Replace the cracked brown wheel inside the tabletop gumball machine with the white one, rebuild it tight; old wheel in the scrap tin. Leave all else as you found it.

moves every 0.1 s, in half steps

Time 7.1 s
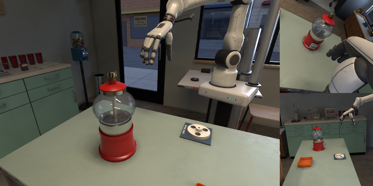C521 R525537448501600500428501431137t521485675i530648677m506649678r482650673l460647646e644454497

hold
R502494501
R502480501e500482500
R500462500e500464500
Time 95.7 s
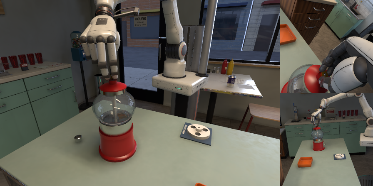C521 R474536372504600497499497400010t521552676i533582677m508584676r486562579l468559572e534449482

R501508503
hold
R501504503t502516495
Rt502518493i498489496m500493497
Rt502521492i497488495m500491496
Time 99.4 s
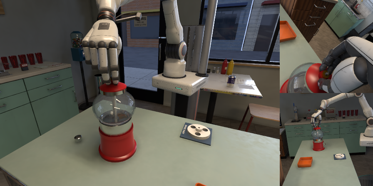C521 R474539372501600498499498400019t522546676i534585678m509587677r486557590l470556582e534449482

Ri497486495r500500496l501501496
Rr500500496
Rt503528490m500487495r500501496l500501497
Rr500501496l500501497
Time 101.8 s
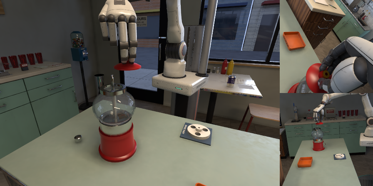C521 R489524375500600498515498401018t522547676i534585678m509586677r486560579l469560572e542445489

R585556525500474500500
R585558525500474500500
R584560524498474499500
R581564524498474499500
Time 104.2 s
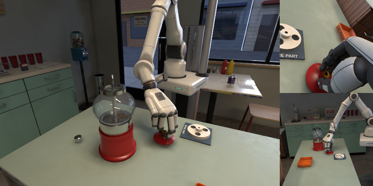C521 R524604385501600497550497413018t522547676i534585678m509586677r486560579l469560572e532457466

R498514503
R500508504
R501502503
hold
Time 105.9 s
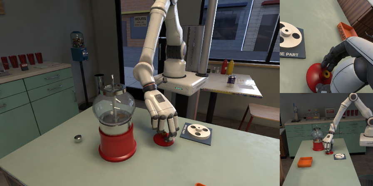C521 R524607385501600497549497413046t521531676i534598678m509599678r486558587l470555580e532458464

R501460503t500491501i500512500m500512500r500500503l500501504
R501440503t500486500i500516500m500516500r500500503l501500503
R501428503t500484500i500517500m500517500r500500503
R499422502t500483500i500517500m500517500r500500503
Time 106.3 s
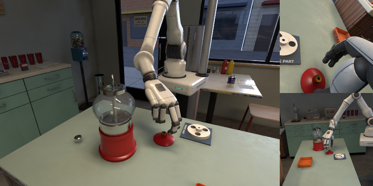C521 R524593385501600497549497413083t521515677i534619678m509619678r486558592l470555585e536453471

R499422502t500484500i500515500m500515500
R501420503r500499502
R501420503
R499422502
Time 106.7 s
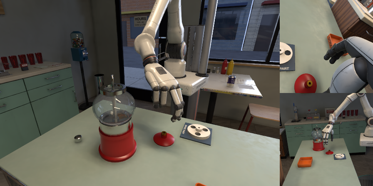C521 R524576385501600496549497413108t521502677i534631678m509631678r486557594l470555585e542447481

R496422500501502498500
R488422497501504498500
R480424498503506499500
R473430495503508499500
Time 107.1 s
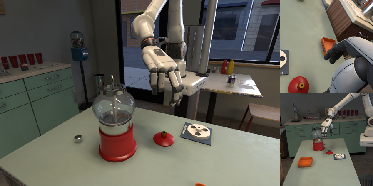C521 R521559384501600497546497411108t521501677i534631678m509631678r486557594l470555585e546444489

R463434492500510500500
R453442489500514500500
R447450487500516500500
R439456485500518500500
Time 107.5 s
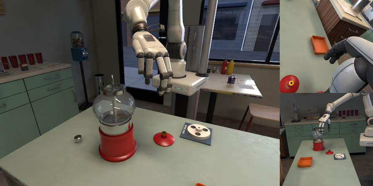C521 R510547381501600497536497407109t521501677i534631678m509631678r486557594l470555585e546444491

R435460485502520501500
R433468484502520501500
R431470483500520500500
R430470484500520500500
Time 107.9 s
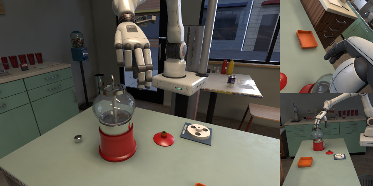C521 R495541377502600499521498402109t521501677i534631678m509631678r486557594l470555585e542445488

R430470484501520503500
R433472484501522503500
R435472485499522502500
R441482486499518502500
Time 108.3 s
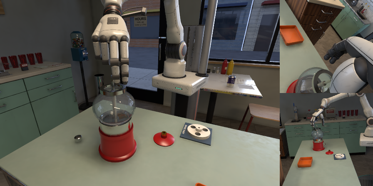C521 R480535372501600499506499400109t521501677i534631678m509631678r486557594l470555585e537447484

R449494488499514502500
R467512492499510502500
R485524498
R497518501499502502500
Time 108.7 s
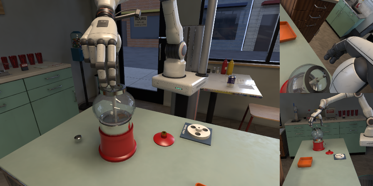C521 R474538371501600499500499400109t521501677i534631678m509631678r486557594l470555585e534449481

hold
hold
R502498504
hold
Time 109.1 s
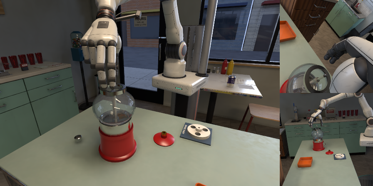C521 R474538371501600499499499400109t521501677i534631678m509631678r486557594l470555585e534449481

R501504503
R501516503
R501524503
R501528503
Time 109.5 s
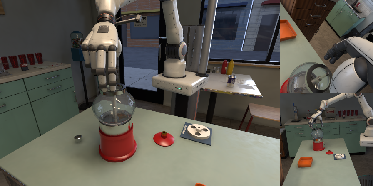C521 R474542371501600499499499400109t521501677i534631678m509631678r486557594l470555585e533450481

R501526503
R501522503
R501512503t500505500i500496500m500495500
R501506503
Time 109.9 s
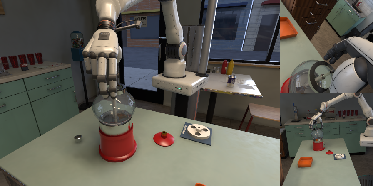C521 R474547371501600499499499400103t521504677i534629678m509628678r486557594l470555585e533450480

Rt500505500i500496500m500495500
Rt500504500i500496500m500495500
Rt500504500i500496500m500495500
Rt500504500i500496500m500495500
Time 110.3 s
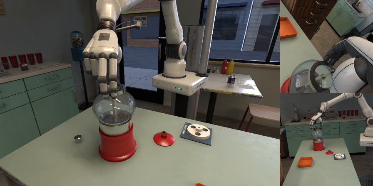C521 R474547371501600499499499400093t521509677i534623678m509622678r486557594l470555585e533450480

Rt500504500i500496500m500495500
Rt500504500i500496500m500495500
Rt500499500i500496500m500495500
Ri500495500m500501500
Rm500501500
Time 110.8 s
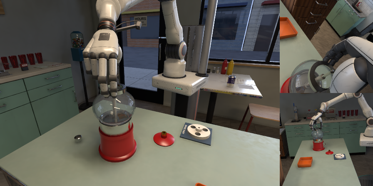C521 R474547371501600499499499400088t521509677i534618678m509619678r486557594l470555585e533450480

Rt500501500i500501500m500499500
Rt501512500i500496500m500493499r500501498l500500498
Rt501523499i499491499m500489498r500500496l500500496
Rt502529497i499486498m500486497r500500496l501500496
Ri499486499r500500496l501501496
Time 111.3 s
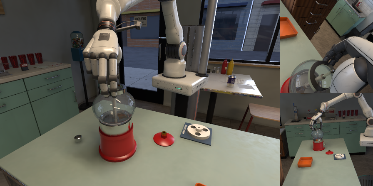C521 R474547371501600499499499400084t522512677i534617678m509617678r486557590l470555581e533450480

Rt501529497i499485499m500484497r500500496l501501496
Rr499500496
Rr499501496l500501497
R501490503r500501496l500501497
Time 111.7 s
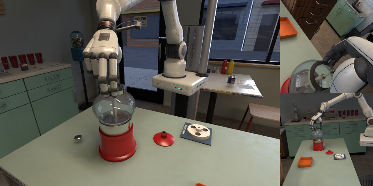C521 R474547371501600499499499400084t521512677i534617678m509617678r486557585l470557576e533450480

R501478503
R501460503r500501497l500501497
R501442503
R501428503r499502498l500501498
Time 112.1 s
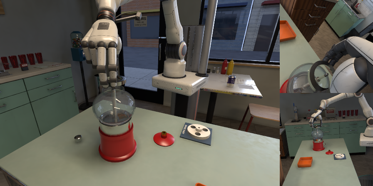C521 R474538371500600499499499400084t521512677i534617678m509616678r486558581l469558573e534449481

R501420503
R510424503500498500500
R521440508500494500500r500502498l500501500
R538468511500488500500
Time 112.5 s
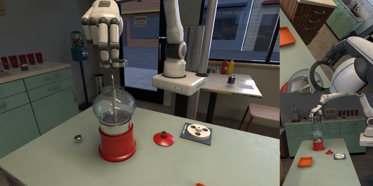C521 R476524371500600499501499400084t521512677i534617678m509616678r486560580l469559572e537447484

R554500515501484498500
R568530519501480498500
R578546521500476500500
R584554524500474500500
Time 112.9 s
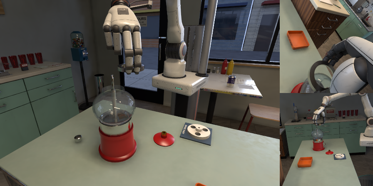C521 R492530375500600499518499402083t521512677i534617678m509616678r486561579l469560572e542445488

R585556525501474498500
R582556523501476498500
R582560523501476498500
R576564521499478497500
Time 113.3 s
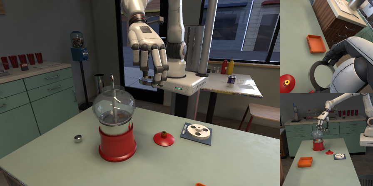C521 R510544380500600499536499407083t521512677i534617678m509616678r486561579l469560572e546444491

R568574519499478497500
R555582516501482498500
R546588513501486498500
R533596510501490498500
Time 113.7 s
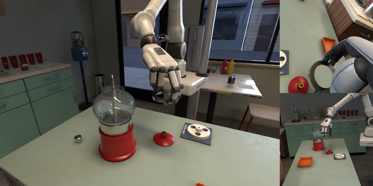C521 R522562383501600500548499412083t521512677i534617678m509616678r486561579l469560572e546444488

R519600507
R509602505498498499500
R502602504
R498594503
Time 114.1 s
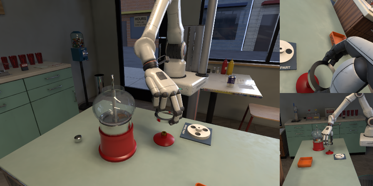C521 R524582384501600500550499413083t521512677i534617678m509616678r486561579l469560572e540449477

R498588503
R498570503
R499548502
R497526501
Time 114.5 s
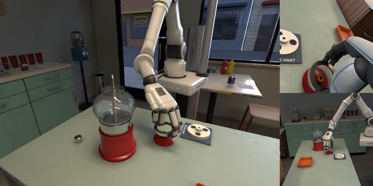C521 R524599384501600500549499413083t521512677i534617678m509616678r486561579l469560572e535455468

R499508502
hold
hold
R499498502
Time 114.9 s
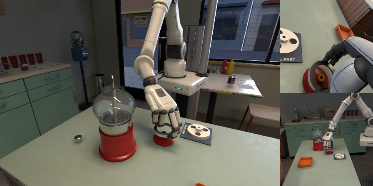C521 R524600384501600499549499413083t521512677i534617678m509616678r486561579l469560572e534455468

R499506502
R500516500
R500526500
R500534500
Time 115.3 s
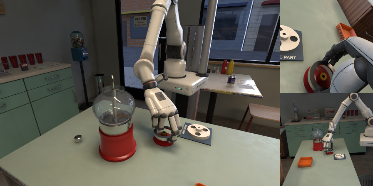C521 R524605384501600500549499413083t521512677i534617678m509616678r486561579l469560572e533457465

R499534502
R499524502
R499510502
R501502503
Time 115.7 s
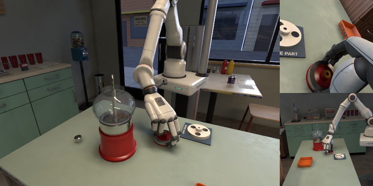C521 R524609384501600500549499413083t521512677i534617678m509616678r486561579l469560572e531460462

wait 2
Rt501515499i499492499m500492499
Rt501500500i500499500m500499500
Rt500499500i500501500m500501500
Rt500499500i500502500m500502500
Rt500499500i500503500m500502500
Rt500498500i500503500m500503500
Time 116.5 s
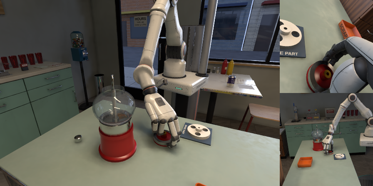C521 R524609384501600499549499413089t521509676i534619678m509619678r486561579l469560572e531460462

Rt500493500i500509500m500509500r500498505l501497503
Rt500489500i500511500m500512500l500498504
Rt500490500r500498510l501497508
R499498502t500498500r500498507l501499505
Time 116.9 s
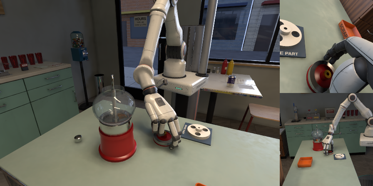C521 R524609384501600499549499413111t521499676i534630678m509630678r486559586l469557577e531460462

Rt500503500r500500505
Rr500500503l501500502
R501488503t500505500i499495500m500495500r500499504l501499505
R501468503t500502500i499499500m500499500
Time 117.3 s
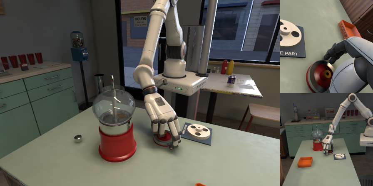C521 R524609384501600499549499413107t521502676i534630678m509630678r486558592l470556582e531460462

R501442503t500509501i499496501m500496500r499500500l500500501
R501418503t500503500i500498500r499500500l500501500
R499400502t500508500i500495500m500496500r500500499l500500499
R499394502501500498500t500516500i500491500m500491500r500501496l500501497
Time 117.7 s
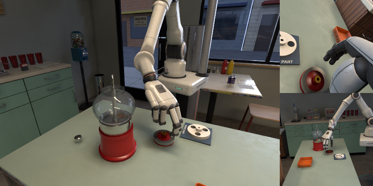C521 R524593383501600499549498413096t522509677i533625678m509626678r486557593l470556584e537452472

R499390502t500498500i500501500m500501500r500500501l500500501
R498390503m500503500r500500502
R490392501503502499500l501500502
R479396497503506499500l501500500
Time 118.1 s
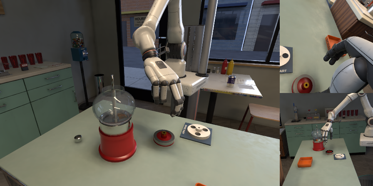C521 R523569383501600499549498413097t521508677i533626678m509626678r486557594l469556585e544446484

R461402491501512498500
R443408487500518500500
R427422485500522500500
R415438483502524501500
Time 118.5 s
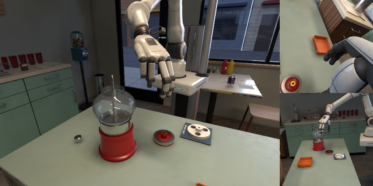C521 R511550380501600499537498407098t522507677i533626678m509626678r486557594l470556584e545444489

R407450480502526501500
R404456478500528500500
R403458480500530500500
R404460481499530502500
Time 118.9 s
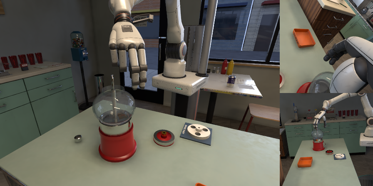C521 R493541376502600499520499402098t522507677i533626678m509626678r486557594l470556584e540446486

R413468482498526503500
R432482486498520503500
R454502491501514503500
R475518495501508503500
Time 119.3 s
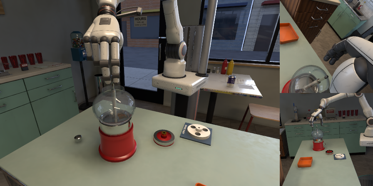C521 R475536371502600500501500400098t522507677i533626678m509626678r486557594l470556584e534449482

R491524499498504503500
hold
R501502503
hold
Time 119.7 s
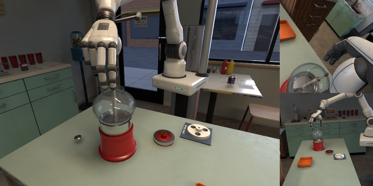C521 R474540371500600499499499400098t522507677i533626678m509626678r486557594l470556584e534449481

R501498503500500500500
hold
hold
R502510501
R502522501
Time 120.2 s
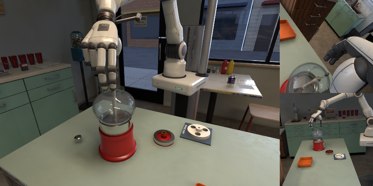C521 R474540371500600499499499400098t522507677i533626678m509626678r486557594l470556584e534449481

R501528503
R501526503
R502522504
R501518503t500503500i500498500m500497500
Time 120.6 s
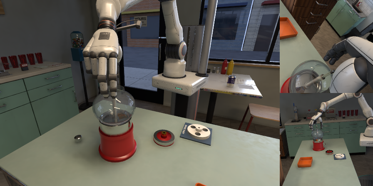C521 R474547371501600499499499400098t522507677i533626678m509626678r486557594l470556584e533450480

R501510503t500505500i500495500m500495500
R501504503m500495500
R501500503t500504500i500495500m500495500
Rt500504500i500495500m500495500
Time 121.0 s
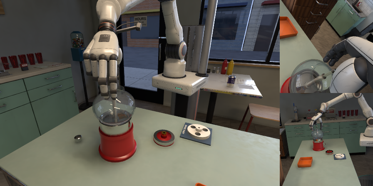C521 R474548371500600499499499400088t522512677i533621678m509620678r486557594l470556584e532450479

Rt500504500i500495500m500495500
Rt500504500i500495500m500495500
Rt500504500i500495500m500495500
Rt500499500i500495500m500495500
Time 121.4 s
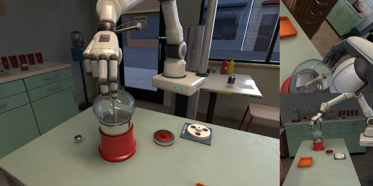C521 R474548371500600499499499400077t522516677i533613678m509613678r486557594l470556584e532450479

Ri500495500m500495500
Rt500503500i500499500m500499500
Rt500515499i500497499m500497499r500500497l500500498
Rt501523498i500493499m500493498r500500496l501500496
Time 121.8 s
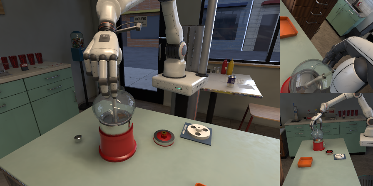C521 R474548371500600499499499400074t522516677i533612678m509612678r486557593l470556584e532450479

Rt501524497i499490499m500490498r500500496
Rt501524497i499487499m500487498r500500496l501501496
Rm500487497r500500496l501501496
Rr500501496
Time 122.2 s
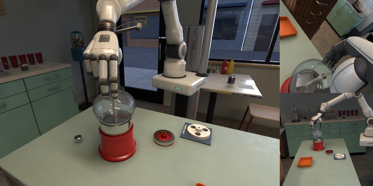C521 R474548371500600499499499400072t522518677i534611678m509611678r486557587l470557578e532450479

Rr500501496l500501497
hold
R501496503r500501496l500501497
R501484503
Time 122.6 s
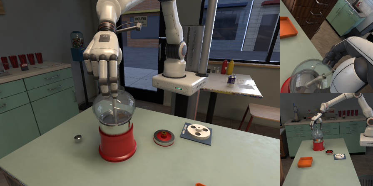C521 R474548371500600499499499400072t522518677i534611678m509611678r486558582l470558574e532450479

R501466503t502524497r499501497l500501497
R501444503
R501428503r499502499l500501499
R501418503
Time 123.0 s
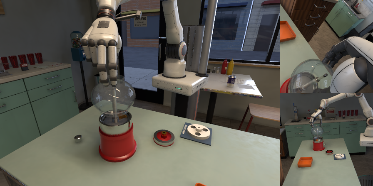C521 R474538371500600499499499400072t522518677i534611678m509611678r486559580l469559572e534449482

R501414503
R501412503r500502499
R501414503
R501412503
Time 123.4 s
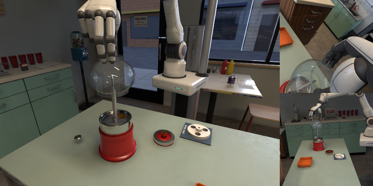C521 R474517371500600499499499400072t522518677i534611678m509611678r486561580l469560572e536448484

R501414503
R501416503
R501418505
R504440521
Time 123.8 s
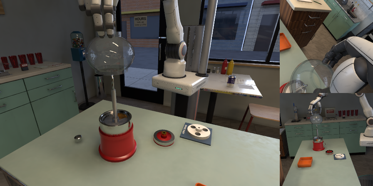C521 R474500371500600499499499400072t522518677i534611678m509611678r486561579l469560572e536448484

R506464541
R512488567500498500500
R515506590
R515516601501498498500
